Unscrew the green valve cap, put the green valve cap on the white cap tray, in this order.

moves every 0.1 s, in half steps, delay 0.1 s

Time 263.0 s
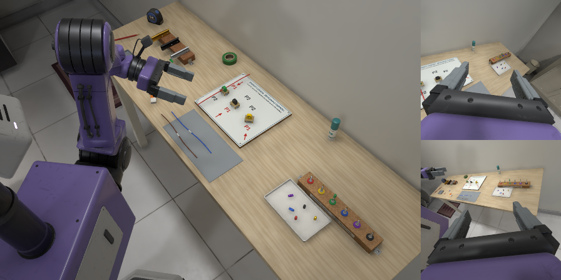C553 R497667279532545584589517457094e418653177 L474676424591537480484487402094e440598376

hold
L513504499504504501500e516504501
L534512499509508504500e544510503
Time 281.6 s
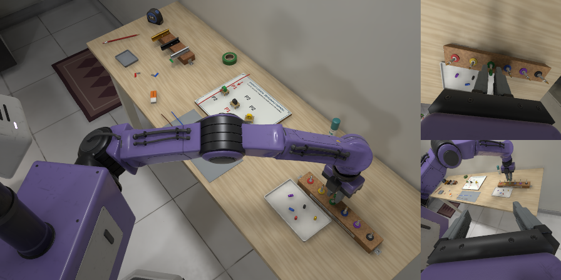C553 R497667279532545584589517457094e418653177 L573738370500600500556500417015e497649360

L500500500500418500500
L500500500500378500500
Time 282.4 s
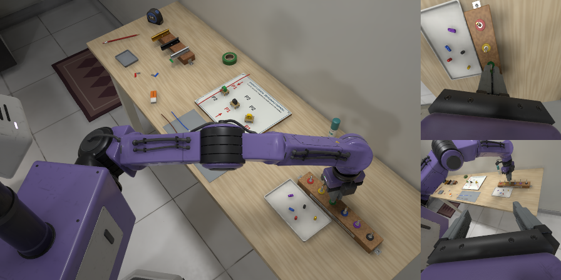C553 R497667279532545584589517457094e418653177 L573738370500600500595500530007e497651356

L500498500500356500500e498510482
L500498500500356500500
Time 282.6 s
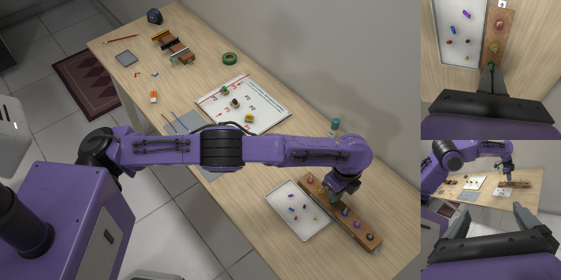C553 R497667279532545584589517457094e418653177 L573738370500600500568500574007e497652354

L500498500500356500500
L500498500501356498500
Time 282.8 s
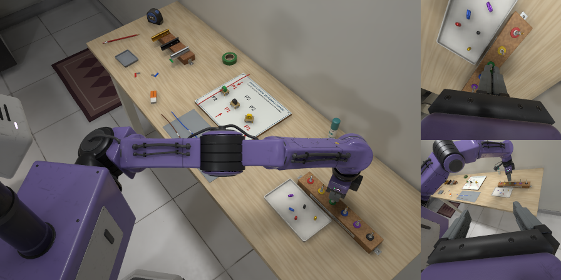C553 R497667279532545584589517457094e418653177 L573738370500600500532500595007e496653353

L500498500500356500500
L500498500500356500500
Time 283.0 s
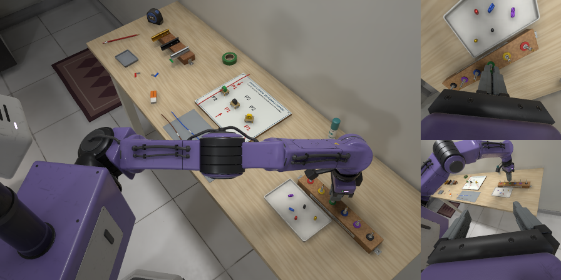C553 R497667279532545584589517457094e418653177 L573738370500600500501500600007e496653352

L502498501500356500500e499510490
L502498501500358500500
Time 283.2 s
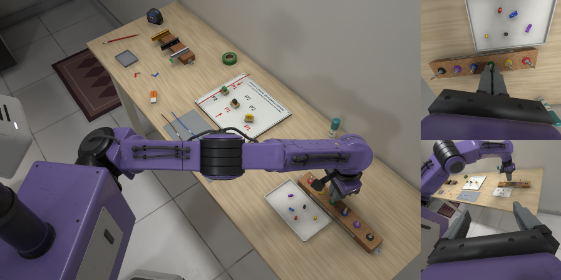C553 R497667279532545584589517457094e418653177 L573738370500600500451500587007e496653351

L502498501500358500500
L502498501501356498500
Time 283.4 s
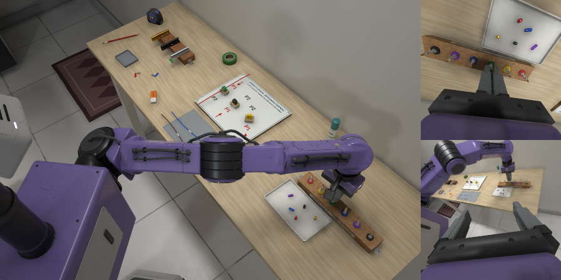C553 R497667279532545584589517457094e418653177 L573738370500600500427500568007e496654351

L500498500501356498500e498504489
L499498502501356498500
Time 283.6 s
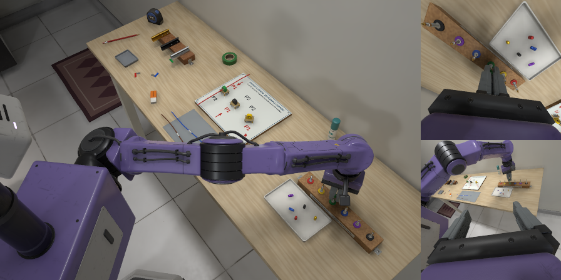C553 R497667279532545584589517457094e418653177 L573738370500600500406500533007e496654351

L499498502500356500500
L499498502500356500500e500508493
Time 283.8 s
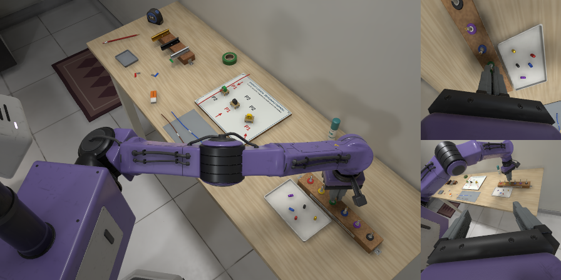C553 R497667279532545584589517457094e418653177 L573738370500600500402500481007e496655350

L499498502500356500500
L499498502500356500500
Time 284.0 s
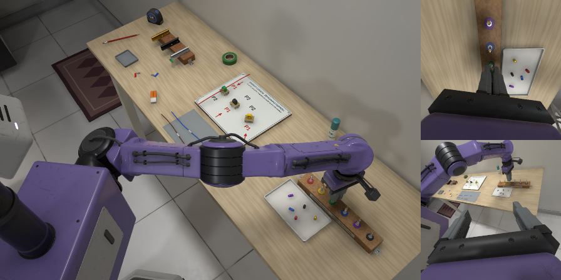C553 R497667279532545584589517457094e418653177 L573738370500600500418500443007e496656349

L499498502500364500500
L499498502500402500500
